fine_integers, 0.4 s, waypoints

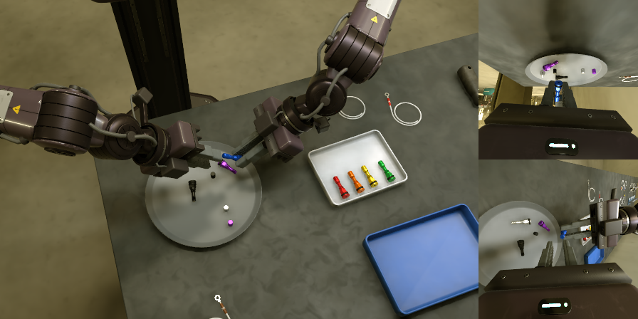R 446 15 107, -1 68 -73, 12 73 68, 20. L 442 78 71, -1 -73 -68, 100 -6 6, 15. Base. Camera 837 -70 824, -45 17 -88, 32 95 1
44639,1452,10736,-1636,-28708,-11290,1994,44214,7788,7144,18014,16477,-7261,1460,0,0,0

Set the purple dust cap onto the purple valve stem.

49538,1894,7402,4447,-31092,-3280,1994,46032,14047,6849,24599,11259,-3115,0,16,-1,-3
